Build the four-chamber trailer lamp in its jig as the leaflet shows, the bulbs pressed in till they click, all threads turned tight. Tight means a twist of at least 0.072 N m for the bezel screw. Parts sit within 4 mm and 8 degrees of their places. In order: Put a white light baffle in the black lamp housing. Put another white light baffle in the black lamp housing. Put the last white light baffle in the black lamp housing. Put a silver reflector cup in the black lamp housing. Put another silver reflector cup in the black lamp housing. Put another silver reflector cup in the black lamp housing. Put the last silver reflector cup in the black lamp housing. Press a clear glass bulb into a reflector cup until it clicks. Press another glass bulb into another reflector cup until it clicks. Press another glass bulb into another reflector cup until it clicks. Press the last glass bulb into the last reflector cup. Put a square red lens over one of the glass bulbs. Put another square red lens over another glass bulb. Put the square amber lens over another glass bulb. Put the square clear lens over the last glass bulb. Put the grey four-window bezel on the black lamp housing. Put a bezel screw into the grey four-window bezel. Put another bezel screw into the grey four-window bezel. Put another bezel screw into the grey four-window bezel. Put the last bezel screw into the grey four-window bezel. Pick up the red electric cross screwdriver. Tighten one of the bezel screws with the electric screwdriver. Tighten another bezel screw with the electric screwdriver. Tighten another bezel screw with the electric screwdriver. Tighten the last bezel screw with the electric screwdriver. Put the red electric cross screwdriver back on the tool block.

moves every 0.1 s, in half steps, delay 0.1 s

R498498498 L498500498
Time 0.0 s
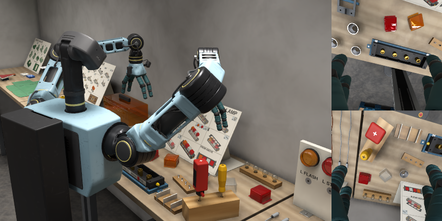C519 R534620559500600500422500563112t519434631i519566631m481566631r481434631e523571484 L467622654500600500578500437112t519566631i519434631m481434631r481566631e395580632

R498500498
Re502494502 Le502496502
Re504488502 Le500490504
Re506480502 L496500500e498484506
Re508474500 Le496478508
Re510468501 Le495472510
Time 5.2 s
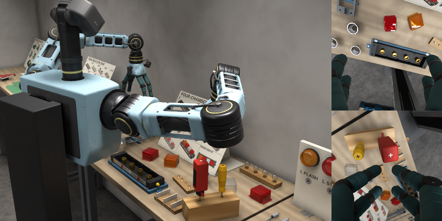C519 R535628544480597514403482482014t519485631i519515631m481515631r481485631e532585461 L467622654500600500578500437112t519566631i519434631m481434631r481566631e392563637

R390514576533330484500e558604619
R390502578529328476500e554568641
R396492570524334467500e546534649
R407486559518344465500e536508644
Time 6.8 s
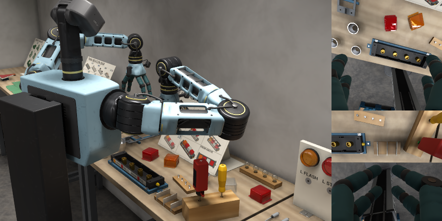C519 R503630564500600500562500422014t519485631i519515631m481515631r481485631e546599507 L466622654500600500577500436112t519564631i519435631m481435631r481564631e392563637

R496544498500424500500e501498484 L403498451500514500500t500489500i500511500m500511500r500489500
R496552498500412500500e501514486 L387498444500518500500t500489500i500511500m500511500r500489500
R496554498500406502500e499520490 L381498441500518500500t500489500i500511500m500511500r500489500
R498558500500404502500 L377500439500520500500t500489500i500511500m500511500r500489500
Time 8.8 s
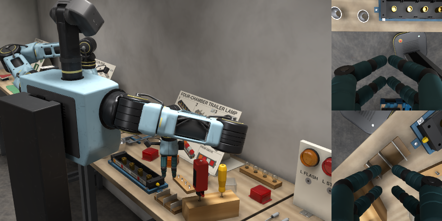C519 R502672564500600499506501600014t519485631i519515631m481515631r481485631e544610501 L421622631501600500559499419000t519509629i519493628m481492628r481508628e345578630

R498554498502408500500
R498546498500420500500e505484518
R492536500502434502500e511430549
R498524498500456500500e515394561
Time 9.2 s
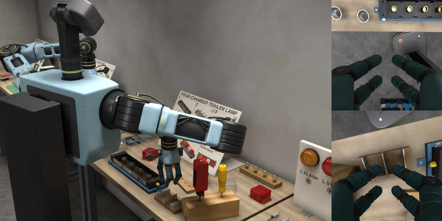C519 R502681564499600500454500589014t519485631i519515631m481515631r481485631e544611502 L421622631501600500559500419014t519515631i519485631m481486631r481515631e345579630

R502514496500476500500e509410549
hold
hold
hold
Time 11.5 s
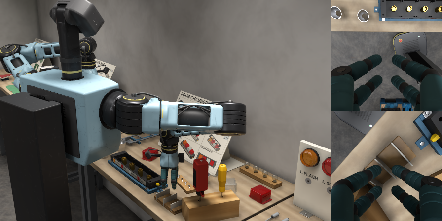C519 R503684564500600500519500598014t519485631i519515631m481515631r481485631e545600508 L421622631501600500559499419014t519515631i519485631m481486631r481515631e345579629

R500500498500598500500
R500500496500598500500
R500500498500598500500
R500500496500596500500e500506494
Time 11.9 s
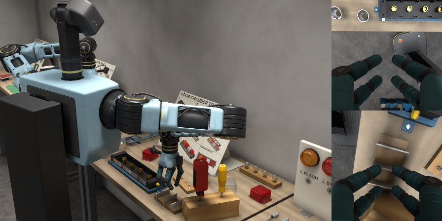C519 R503684564500600500566500575014t519485631i519515631m481515631r481485631e545602506 L421622631501600500559499419014t519515631i519485631m481486631r481515631e345579630

R500500498500596500500
R500498498500596500500
R500498498500598500500
R500500498500598500500
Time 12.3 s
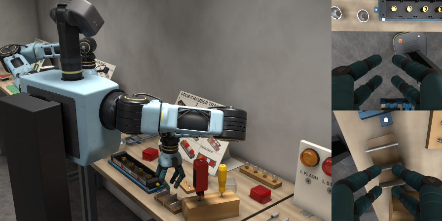C519 R503684564499600500594501533014t519485631i519515631m481515631r481485631e545603506 L421622631501600500559499419014t519515631i519485631m481486631r481515631e345579629

R500500498500598498500
R500500498500598498500
R500500496500598498500
R500498498500598500500
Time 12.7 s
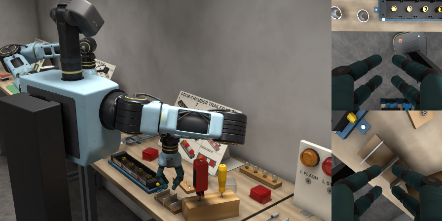C519 R503684564500600500599500488014t519485631i519515631m481515631r481485631e545605505 L421622631501600500559499419014t519515631i519485631m481486631r481515631e345579629

R500500496500596500500e498506496
R500498498500592500500
R498500496500582500500
R498500498500566500500
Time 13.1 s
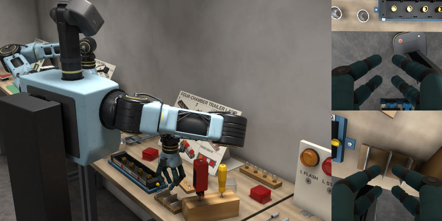C519 R503684564500600500577500436014t519485631i519515631m481515631r481485631e545607504 L421622631501600500559500419014t519515631i519485631m481486631r481515631e345579630

R498500498500544500500
hold
hold
hold
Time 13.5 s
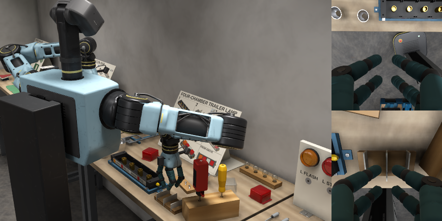C519 R503684564500600500560500420014t519485631i519515631m481515631r481485631e544608503 L421622631501600500559499419014t519515631i519485631m481486631r481515631e345578630

R500498498
hold
R500502498
R500516498
R500534498
R500550500
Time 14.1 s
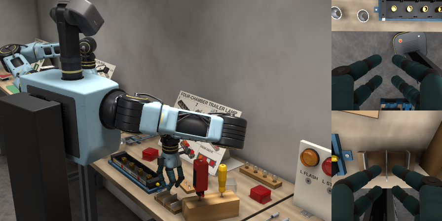C519 R503684564500600500559500419014t519485631i519515631m481515631r481485631e544608503 L421622631501600500559499419014t519515631i519485631m481486631r481515631e345578630

R500558498
R500558498
R498552498t500505500i500495500m500495500r500505500
R498536498
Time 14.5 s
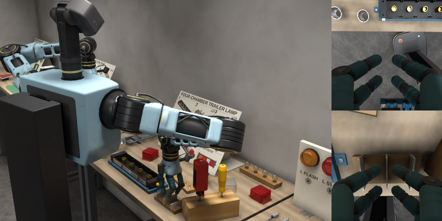C519 R503693564500600499559500419014t519485631i519515631m481515631r481485631e543611504 L421622631501600500559499419014t519515631i519485631m481486631r481515631e345578630

R498522498t500506500i500495500m500495500r500505500
Rt500506500i500495500m500495500r500505500
Rt500506500i500495500m500495500r500505500
Rt500502500i500495500m500495500r500505500
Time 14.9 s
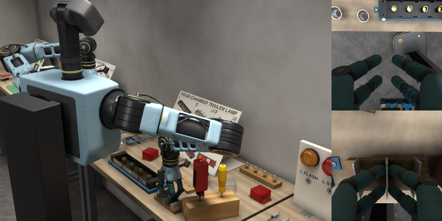C519 R503697564500600499559500420004t519491631i519510631m481510631r481490631e543614505 L421622631501600500559499419014t519515631i519485631m481486631r481515631e345578630

Rt500504498i500495498m500496498r500504498
R500500498t500510495i500487493m500487493r500512493
Rt500515492i500479488m500479488r500520488
Rt500516491i500477486m500477487r500522487
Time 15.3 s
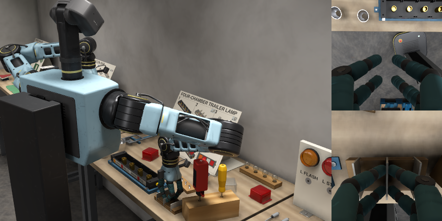C519 R503697564500600500559500419000t519493631i519508631m481508631r481493631e543614505 L421622631501600500559499419014t519515631i519485631m481486631r481515631e345578630

R496498504
R491498510m500478487
R487498515
R485500517
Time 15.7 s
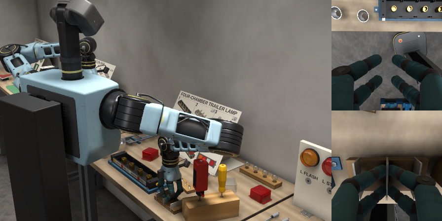C519 R503697564500600500559500419000t519494631i519507631m481507631r481493630e543614506 L421622631501600500559500419014t519515631i519485631m481486631r481515631e345578630

hold
R496500504
hold
hold
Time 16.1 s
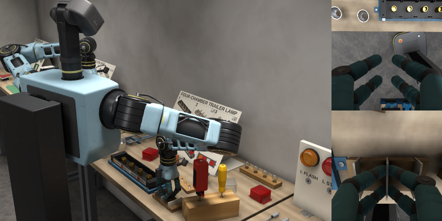C519 R501697567500600500559500419000t519494631i519507631m481507630r481493630e542615509 L421622631501600500559499419014t519515631i519485631m481486631r481515631e345578630

hold
hold
hold
R500476498
R496454502
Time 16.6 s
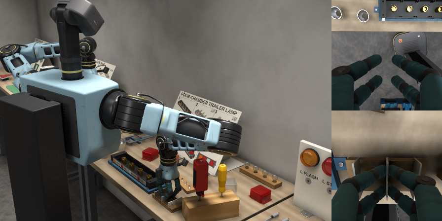C519 R501697567500600500559500419000t519494631i519507631m481507630r481493630e542615508 L421622631501600500559499419014t519515631i519485631m481486631r481515631e345578630

R485434521e505476522
R469430546e499480552
R452440575e489486588
R439456597
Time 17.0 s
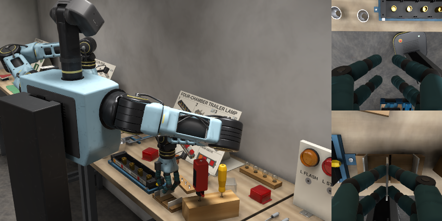C519 R500690569500600500559500419000t519494631i519507631m481507630r481493630e543612510 L421622630501600500559500419014t519515631i519485631m481486631r481515631e345579630

R430472610
R427484616
R426492616502498500500
R426496616 L498498496
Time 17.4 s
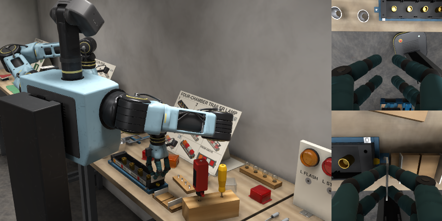C519 R491684583500600499559499420000t519494631i519507631m481507630r481493630e538612528 L421622631500600500559500419014t519515631i519485631m481486631r481515631e345579630

R426500616
R425502618
R427508616
R430512610
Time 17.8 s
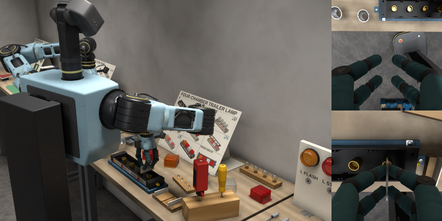C519 R478684603500600499560499420000t519494631i519507631m481507630r481493630e526614545 L421622631501600500559500419014t519515631i519485631m481486631r481515631e345579629

R441516595
R454516574
R471512546
hold
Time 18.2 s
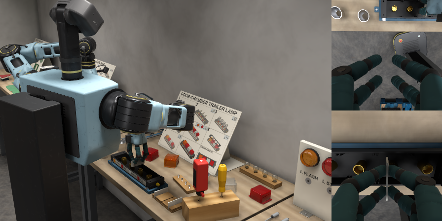C519 R468686619500600499560499420000t519494631i519507631m481507630r481493630e511616557 L421622631501600500559500419014t519515631i519485631m481486631r481515631e345579629

hold
hold
hold
hold
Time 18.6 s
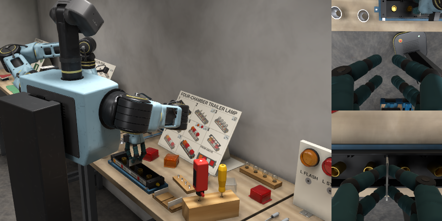C519 R466687622500600500560500420000t519494631i519507631m481507630r481493630e507616559 L421622631501600500559499419014t519515631i519485631m481486631r481515631e345578630

hold
R500502498500498500500t500514493i500477486r500521488
R500504498
R500508498
R500510496500498498500
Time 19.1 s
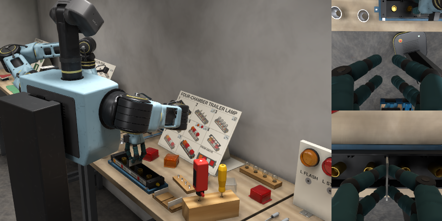C519 R466687623500600500561500420000t519494631i519507631m481507630r481493630e507616559 L421622631501600500559499419014t519515631i519485631m481486631r481515631e345579629

R500512496
R498512496
R500512498
R500514498
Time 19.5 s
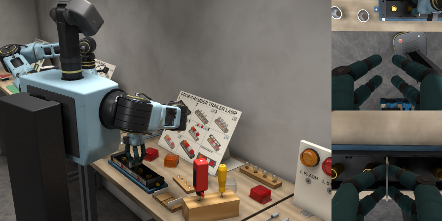C519 R466689623501600500561499421000t519494631i519507631m481507630r481493630e506617559 L421622631501600500559499419014t519515631i519485631m481486631r481515631e345579629

R500516496
R502498498
R502496498
hold
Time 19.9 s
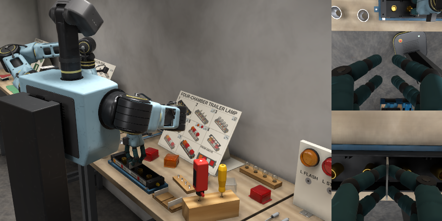C519 R466690622502600500561499421000t519494630i519507630m481507630r481493630e506617559 L421622630501600500559500419014t519515631i519485631m481486631r481515631e345578630

hold
hold
hold
R500498496500500502500
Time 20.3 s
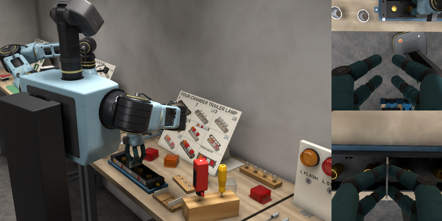C519 R466689623501600500561499421000t519494631i519507630m481507630r481493630e506617559 L421622631501600500559499419014t519515631i519485631m481486631r481515631e345579630

R502498494500500506500
hold
R502504494502500506500
R500508496
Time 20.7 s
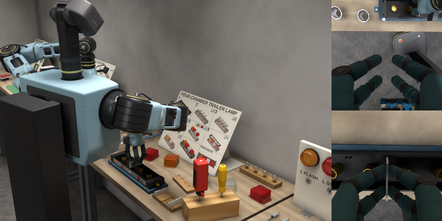C519 R467689622499600500561500421000t519494631i519507630m481507630r481493630e507617559 L421622631501600500559499419014t519515631i519485631m481486631r481515631e345579629

R500512496
R500498498500500500500
hold
hold
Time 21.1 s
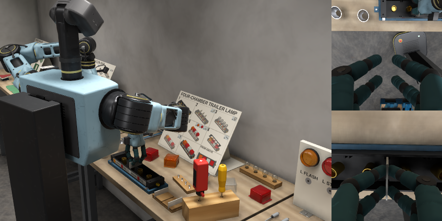C519 R466690622498600501561502421000t519494630i519507630m481507630r481493630e507617558 L421622630501600500559499419014t519515631i519485631m481486631r481515631e345579629

hold
hold
R500498494
hold
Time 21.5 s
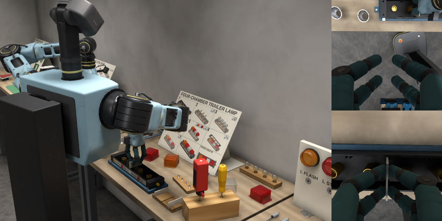C519 R466689623498600500561501421000t519494631i519507630m481507630r481493630e507617559 L421622631501600500559499419014t519515631i519485631m481486631r481515631e345579630

R500498496500502500500
R500498496
R500500496
R500504496
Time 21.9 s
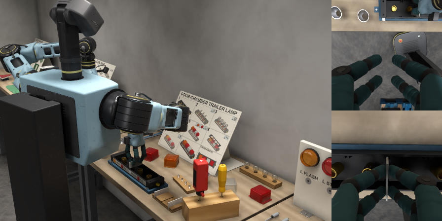C519 R467689622498600500561501421000t519494631i519507630m481507630r481493630e507617559 L421622631501600500559499419014t519515631i519485631m481486631r481515631e345579629

R500510496
R500512496
R500512496
R500512496
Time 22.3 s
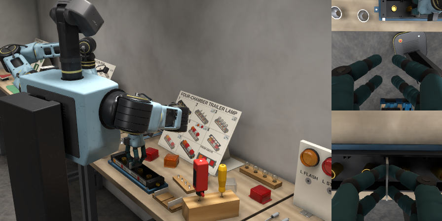C519 R466690622498600500561501420000t519494631i519507630m481507630r481493630e507618558 L421622631501600500559499419014t519515631i519485631m481486631r481515631e345579629

R500512496
R500514496
R500514496
R500514496
